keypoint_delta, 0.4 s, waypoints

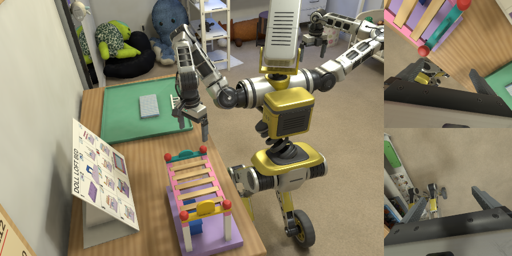R 570 693 1480, 0 100 0, 97 0 24, 110. L -48 677 887, 0 100 -1, -70 0 71, 110. Base. Camera 913, -5 60 80, 100 8 0

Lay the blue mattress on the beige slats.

R500500500 L394538623482499478520500526
